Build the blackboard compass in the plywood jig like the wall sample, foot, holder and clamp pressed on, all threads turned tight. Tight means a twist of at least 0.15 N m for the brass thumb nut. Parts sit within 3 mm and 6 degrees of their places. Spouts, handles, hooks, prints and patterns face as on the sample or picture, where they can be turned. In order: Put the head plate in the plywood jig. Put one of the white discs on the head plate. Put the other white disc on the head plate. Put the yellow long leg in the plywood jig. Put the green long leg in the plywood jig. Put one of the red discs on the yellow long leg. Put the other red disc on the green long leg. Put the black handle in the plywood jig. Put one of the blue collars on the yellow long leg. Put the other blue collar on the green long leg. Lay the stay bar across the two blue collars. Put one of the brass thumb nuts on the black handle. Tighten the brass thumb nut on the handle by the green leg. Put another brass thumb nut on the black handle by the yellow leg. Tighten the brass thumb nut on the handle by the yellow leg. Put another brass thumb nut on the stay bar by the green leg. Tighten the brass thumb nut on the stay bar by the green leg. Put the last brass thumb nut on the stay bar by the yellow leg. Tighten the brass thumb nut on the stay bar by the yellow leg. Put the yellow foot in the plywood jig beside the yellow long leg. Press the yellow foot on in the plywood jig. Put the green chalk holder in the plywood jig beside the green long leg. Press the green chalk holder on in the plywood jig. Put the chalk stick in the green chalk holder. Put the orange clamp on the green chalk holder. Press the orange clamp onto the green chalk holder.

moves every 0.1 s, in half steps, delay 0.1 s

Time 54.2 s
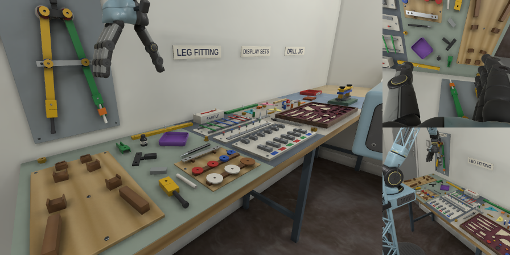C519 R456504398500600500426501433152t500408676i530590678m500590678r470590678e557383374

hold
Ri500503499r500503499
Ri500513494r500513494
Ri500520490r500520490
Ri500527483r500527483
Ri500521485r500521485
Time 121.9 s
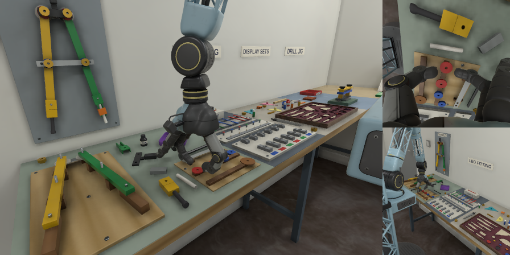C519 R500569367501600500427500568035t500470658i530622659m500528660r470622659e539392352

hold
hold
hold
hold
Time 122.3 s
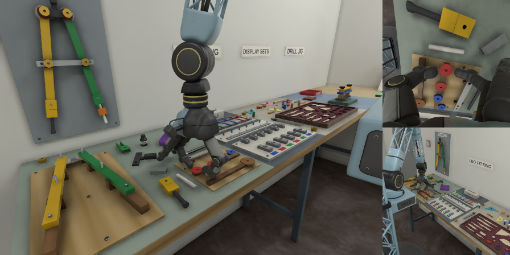C519 R500571367500600500427500568035t500470658i530622659m500528660r470622659e538393352

Rt500502500i500503497m500498500r500503498
Rt500505500m500495500
Rm500495500
Rt500504500i500503497m500495500
Rt500503500m500495500
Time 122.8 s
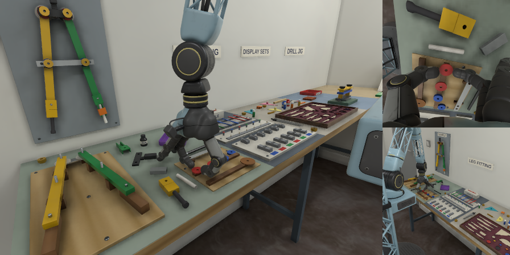C519 R500571367500600500427500568026t500474658i530621660m500523660r470624657e538393352

Rt500503500m500495500
Rt500499500m500499500
Rt500500499i500503497m500498498r500498502
Rt500502498i500499500m500495497r500493506
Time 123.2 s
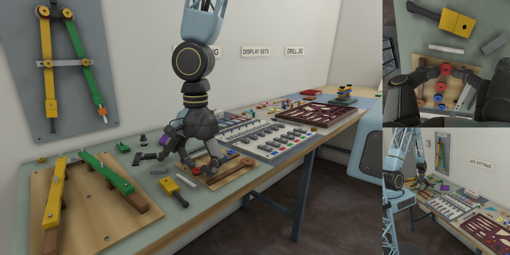C519 R500570367500600500427500568022t500475658i530621661m500520660r470624657e538393352

Rt500505498i500495504m500492497r500493506
Ri500494505m500492497r500492506
R500492500i500495504r500492506
R500482500i500496502r500492506
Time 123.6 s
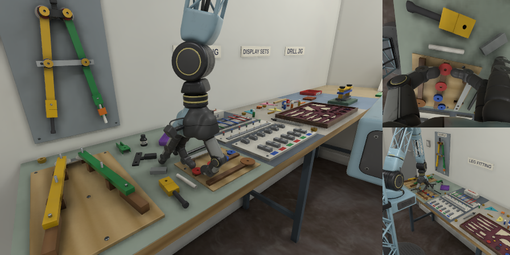C519 R500570367500600500427500568022t500474658i530612667m500519660r470615665e539393352

R500464500t500506497i500497502r500492505
R496448501i500497502r500492505
R480432503500496500500i500494503r500492505
R460424506500492500500i500496502r500492505
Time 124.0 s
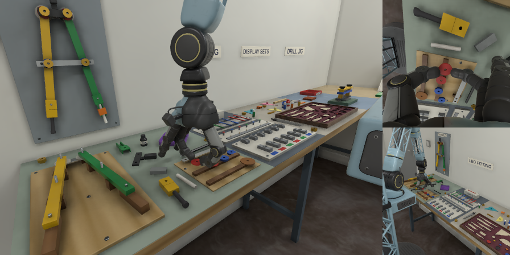C519 R499560367500600500426500568022t500475658i530607671m500519660r470605671e546387349

R434430511500486500500i500496502r500493504
R412444512500482500500i500495503
R398462513499480499500
R393476513500478500500
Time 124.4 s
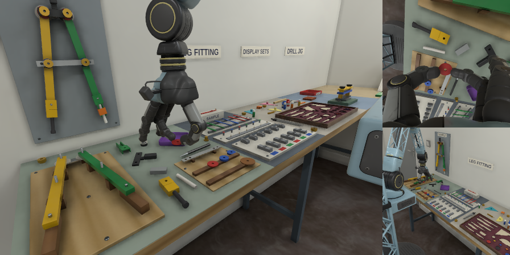C519 R482548369500600500419500559022t500475658i530601674m500519660r470598675e548386348

R391486514500478500500
R391494514499478501500
R390498516499478501500
R391500517500478503500
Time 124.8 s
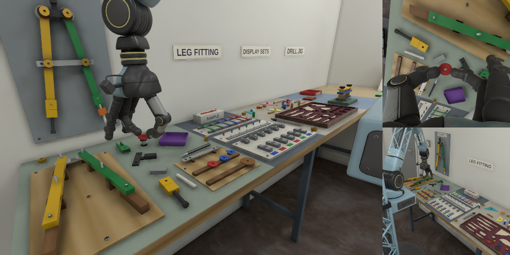C519 R460546372501600499411501545022t500475658i530599675m500519660r470598675e537394353

R391500514501476501500
R391500514501478501500
R390500516500478503500
R390500516500478503500
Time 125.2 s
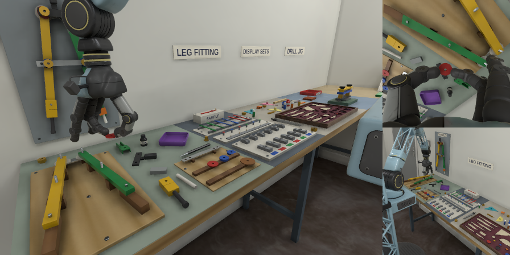C519 R437546375501600500405501530022t500475658i530599675m500519660r470598675e525405357

R391500514500478503500
R391502514501478501500
R397502514501478501500
R403502514500480503500
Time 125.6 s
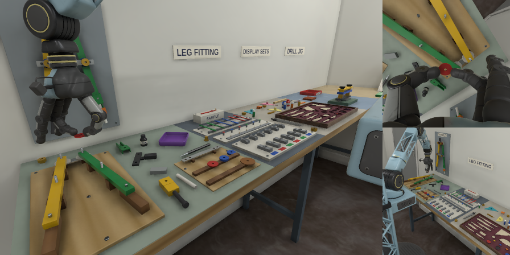C519 R415546378501600500401501514022t500475658i530599675m500519660r470598675e513420360

R421508512500484503500
R441514509500488503500
R466518503
R484516502501496501500
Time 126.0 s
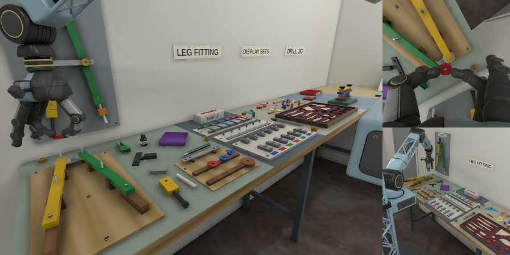C519 R402549380501600500400501505022t500475658i530599675m500519660r470598675e506433361

R497510500
hold
hold
hold
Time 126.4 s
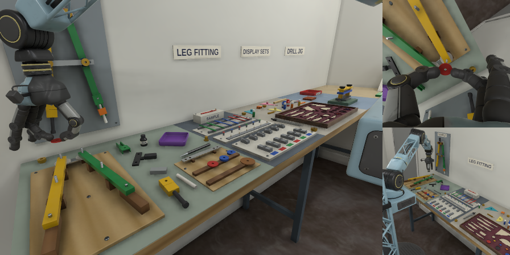C519 R401550380500600500400500504022t500475658i530599675m500519660r470598675e505434361

R500500500
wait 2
R500506500
R499514501
R496526501
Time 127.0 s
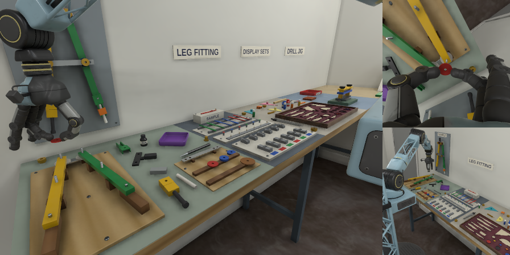C519 R401550380500600500400500504022t500475658i530599675m500519660r470598675e505434361

R496534501
R497536500
R499530501
R499520501
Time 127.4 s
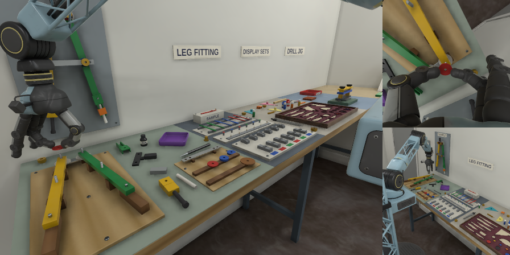C519 R400557381500600500400500504022t500475658i530599675m500519660r470598675e503438361

R500516500
R501518499
R501518499
R500518500
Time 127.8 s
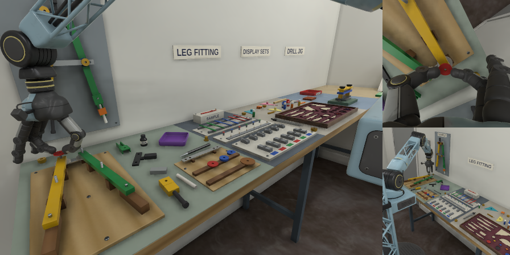C519 R400561380500600500400500504022t500475658i530599675m500519660r470598675e502440362

R499514501
R501508501
R501502501
hold
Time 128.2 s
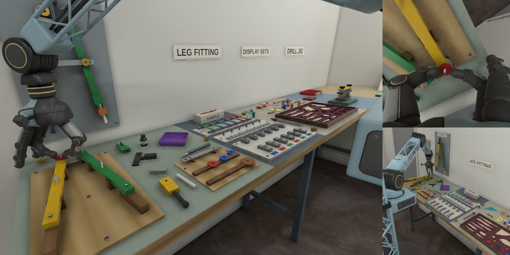C519 R400564381500600500400500504022t500475658i530599675m500519660r470598675e501442362

hold
R500498500t500504498m500494497r500499500
Rt500501499m500498499
R500496500t500499500m500501500r500501500
R500494500r500501500
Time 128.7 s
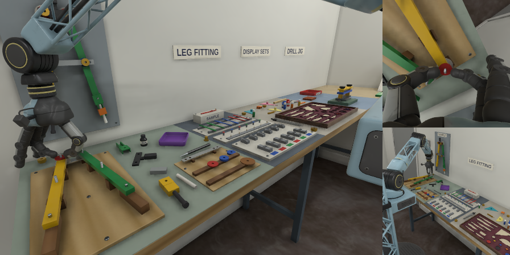C519 R400564381500600500400500504022t500475658i530599675m500520660r470597675e501442362

R500488500t500498500m500502500
R503480500t500497500i500510494m500505500r500511494
R508464500500502500500t500494500i500515491m500508500r500518488
R518452498t500496500i500515490r500518488
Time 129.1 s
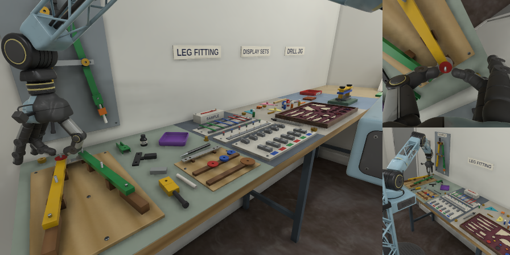C519 R401560381500600500400500505030t500472658i530608670m500524660r470608670e503439361

R549458498500504500500t500498500i500511492r500514489
R582474496500508500500m500501500r500509492
R606488494499510499500i500507494r500505496
R613494493499510499500i500505496r500503497
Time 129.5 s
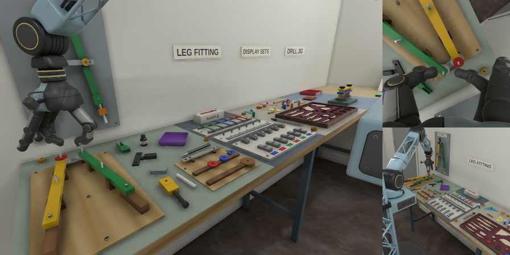C519 R412554380500600501400499508036t500469658i530616665m500528660r470619662e509428361

R614500494499510499500i500505496
R616498496499510499500i500505496r500505496
R614498494499512499500i500505495r500505496
R614500494500512497500i500504496
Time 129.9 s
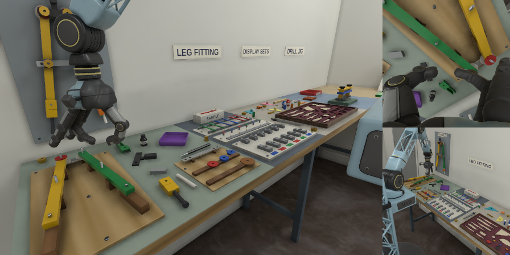C519 R439553378499600500401499517036t500469658i530621660m500528660r470621661e524408360

R616500493500510497500i500504496r500504496
R616500493500510497500
R614498494499510499500
R613498496499510499500
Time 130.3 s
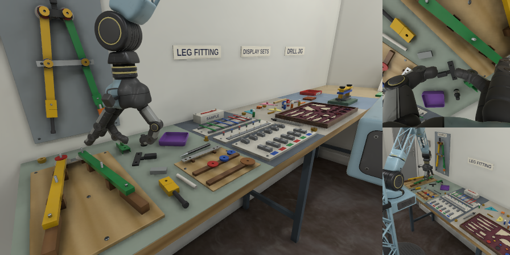C519 R460553377499600500403499523036t500469658i530621661m500528660r470624658e533399359

R613500496499510499500
R614500494500512497500
R614500494500512497500
R613500493500510497500
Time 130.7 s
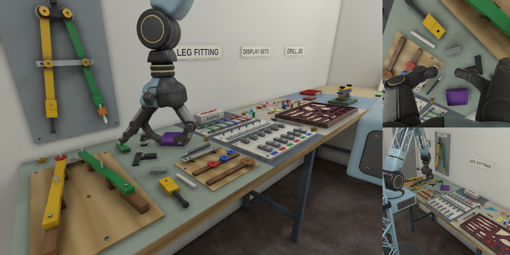C519 R486553376499600500405499532036t500469658i530621661m500528660r470625657e548388356

R610502493499510499500
R603504494499510499500
R583514497
R561524498501504499500
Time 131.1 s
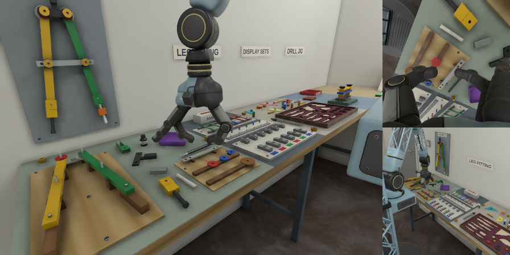C519 R505554374499600500407499538036t500469658i530621661m500528660r470625657e556384355

R533528498
R513522498500502497500
R503512500
hold
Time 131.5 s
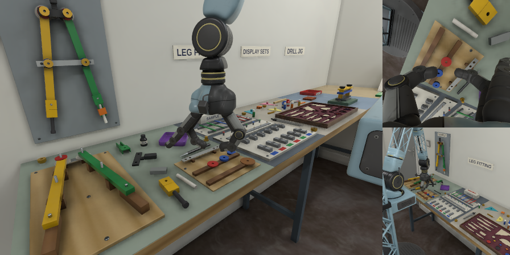C519 R511559374500600500408500539036t500469658i530621661m500528660r470625657e555384356

hold
hold
hold
R500506500
R501514501
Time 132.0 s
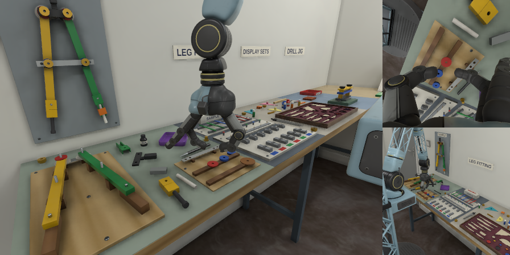C519 R511559374501600500408501539036t500469658i530621661m500528660r470625657e555385356

R501526501
R501536501
R500540500
R500538500
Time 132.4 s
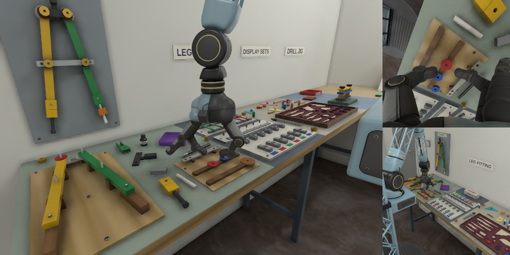C519 R511565374501600500408501539036t500469658i530621661m500528660r470625657e550387358

R500528500
R501518501
R501508501
hold
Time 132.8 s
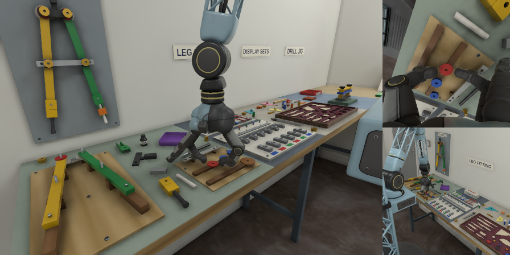C519 R511570374501600500408501539036t500469658i530621661m500528660r470625657e545391361

hold
Rt500502500i500504496m500498500
Rt500505500m500495500
Rm500495500
Rt500504500m500495500
Rt500503500m500495500
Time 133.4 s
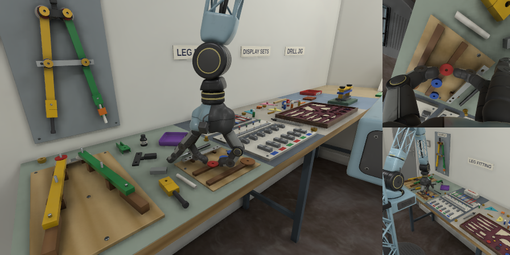C519 R511571374501600500408501539028t500473658i530620661m500524660r470625657e545392361

Rt500503500m500495500
Rt500503500m500495500
Rt500500499m500498499
Rt500502498i500503498m500496498r500496503
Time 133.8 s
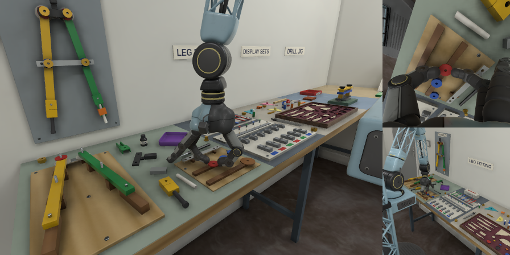C519 R511570374501600500408501539022t500475659i530620661m500520661r470625657e545392361

Rt500503497i500498501m500493496r500493506
Rt500504497i500494505r500492506
R500492500t500506497i500492506m500492496r500492506
R500482500t500506498i500492506r500492506
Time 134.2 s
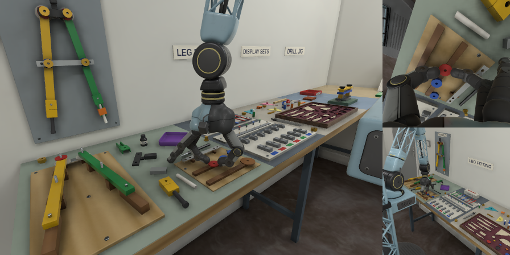C519 R511571374501600500408501539022t500474658i530618663m500519660r470618662e545392361

R499464499i500492506r500492505
R494448500i500492505r500492505
R480430503501498501500i500495503r500492505
R460424506500494500500r500492504
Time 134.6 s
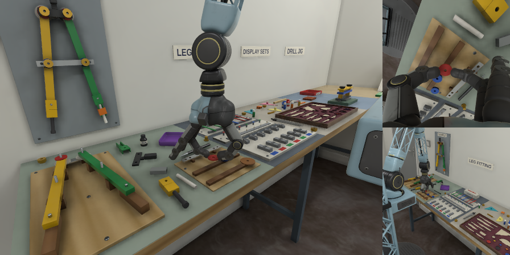C519 R511564374500600500408500539022t500475658i530608670m500519660r470608669e550387358

R432430509500490500500i500496502r500492504
R411446514500486500500r500493504
R397464514500484500500i500495502
R393476516499484499500i500496502r500495503
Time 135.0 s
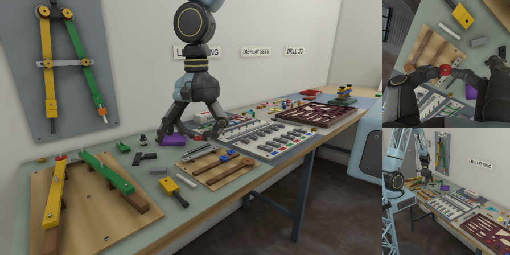C519 R499550376500600501406500533022t500475658i530603673m500519660r470599674e556383354

R390486516499484501500i500495502
R391494517499484501500
R391498514500482503500i500496502
R390500516501482501500e448544528
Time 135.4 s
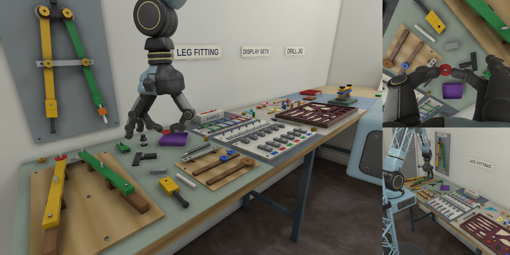C519 R476546379500600500402501522022t500475658i530597675m500519660r470595676e548389358

R390500516501484501500e447548526
R391500517500484503500e445550522
R390500516500484503500e444552518
R390500516501484501500
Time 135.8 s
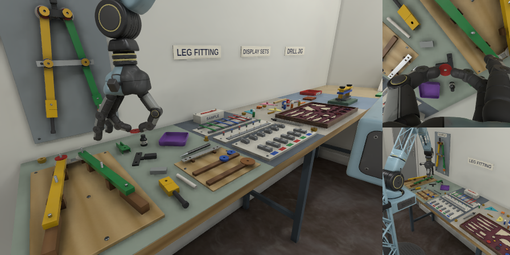C519 R454546383501600500400501510022t500475658i530595676m500519660r470594677e536399363

R390500516501482501500
R391500514500482503500
R397500514500484503500
R404502515500486503500
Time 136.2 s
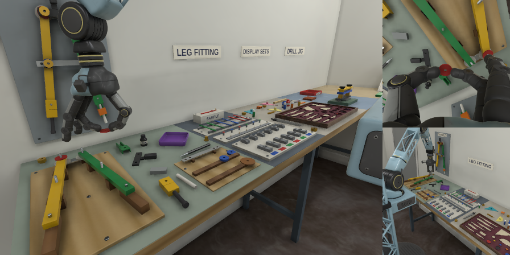C519 R428546386501600500400501496022t500475658i530595676m500519660r470594677e521415367

R420508511501488501500
R438514509501490501500
R465518505
R484516502
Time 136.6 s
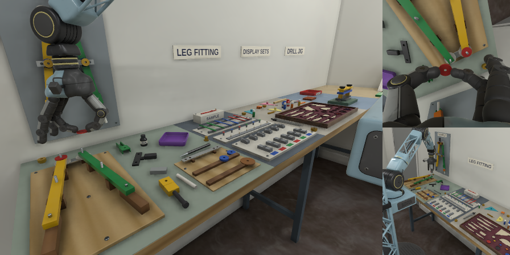C519 R413548389501600500401501488022t500475658i530595676m500519660r470594677e513426368

R497510500
hold
hold
hold
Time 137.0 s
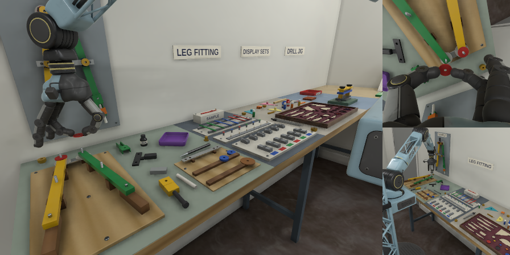C519 R412550389500600500401500488022t500475658i530595676m500519660r470594677e512427368

hold
hold
R500506500
R500514500
R499526499
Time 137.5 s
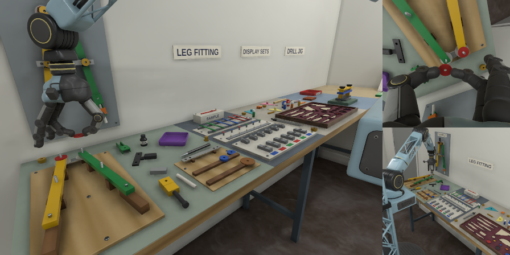C519 R412551389500600500401500488022t500475658i530595676m500519660r470594677e512427369

R499534499
R499536499
R500530500
R500520500501500501500
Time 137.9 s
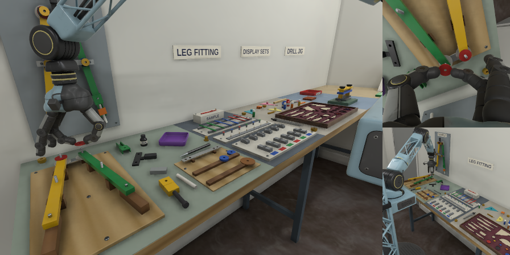C519 R411558389500600500401500488022t500475658i530595676m500519660r470594677e510431369

R500516500
R500516500
R501518501
R501518501
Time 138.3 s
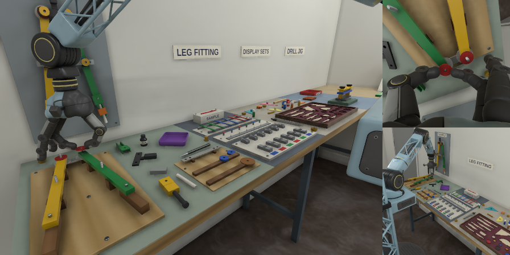C519 R411562389500600501401500488022t500475658i530595676m500519660r470594677e509433369

R501516501
hold
R500502500
hold
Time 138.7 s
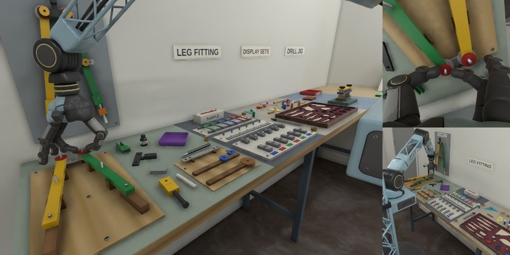C519 R412564389499600501401500488022t500475658i530595676m500519660r470594677e508434369

hold
R500498500t500503499m500496499
Rt500499500m500499500
R500496500m500501500
R500494500
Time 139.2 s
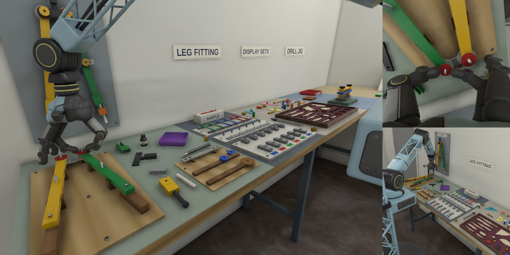C519 R411564388499600501401500488022t500474658i530595676m500519660r470594677e508434369

R500488500t500498500i500502499m500502500r500502499
R501480501t500496500i500515491m500506500r500516492
R504464501500502500500i500517491m500506500r500517491
R513452501500510500500t500498500i500516490r500516490
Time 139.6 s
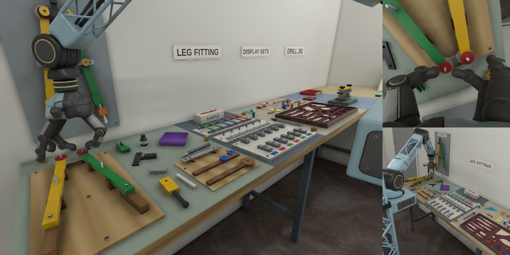C519 R412561389499600501401500488028t500472658i530603672m500523660r470604672e509433369

R538458501503532503500i500515489r500513491
R566474501504554504500i500512490r500513490
R583488500507566507500i500509493
R586496500509572506500t500501500r500505495
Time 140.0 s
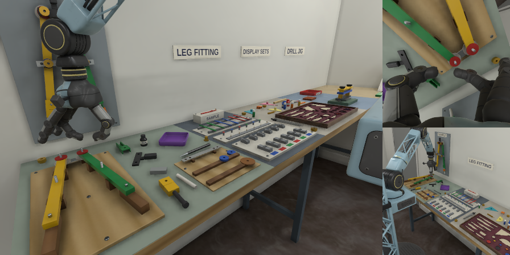C519 R423554389497600505402496521033t500471658i530623658m500526660r470622659e517418363

R588500502509574503500
R588500502510574501500r500502498
R588500505510574501500r500505496
R586500500511574500500
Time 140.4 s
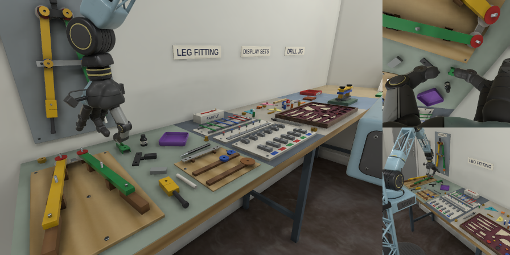C519 R439554390498599512422491562032t500471658i530624657m500526660r470621661e521409354

R582504502510572498500r500503497
R575512500510566496500
R559528502507550496500
R541538501506534497500i500500499
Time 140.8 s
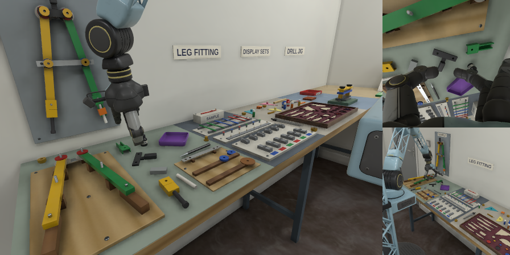C519 R456556390506598518464485592032t500471658i530624657m500526660r470625657e522404340

R521536501503518497500
R507526498i500502498
R500514500
hold
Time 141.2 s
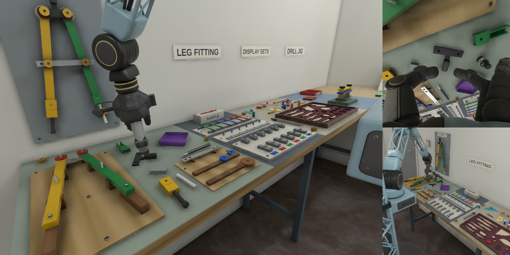C519 R459562390508598518472485595032t500471658i530621660m500526660r470625657e519406339

hold
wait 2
R501504501i500502498m500499500
R503512503t500502499i500500499m500496498r500498502
R504526507499502499500t500501500i500502498m500498500r500500501
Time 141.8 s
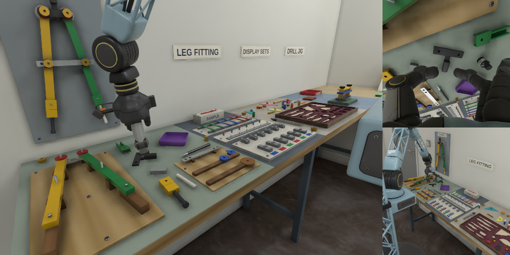C519 R459563390509598518471485595030t500472658i530622660m500525660r470625657e519407339

R504534507i500503498m500499500
R503538508t500503499i500502498m500496499r500498502
R503534506t500499500i500503497m500499500r500500499
R503528506t500501500m500501500
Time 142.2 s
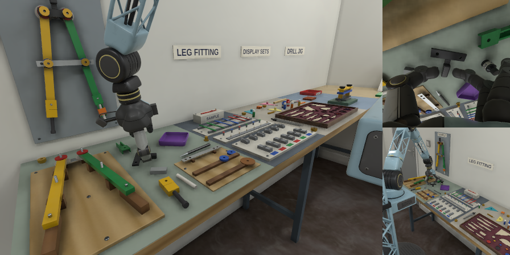C519 R460570392510598518472486595026t500473657i530623658m500522659r470623659e515412341

R501518504m500502501r500503497
R501508501
hold
hold
